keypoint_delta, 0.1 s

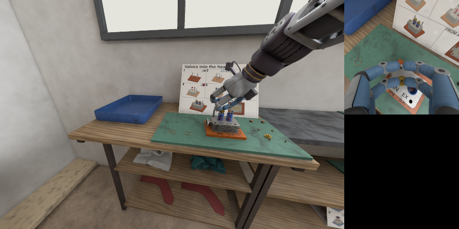R 184 148 431, -28 79 55, 89 1 45, 4, tips 19 -10 131, 18 10 130, -18 12 131, -18 -12 131. Base. Camera 261, 0 40 92, 100 0 0

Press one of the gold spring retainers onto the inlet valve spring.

R500506500496500498504500502i500500500m500489493r500511494 B500500500
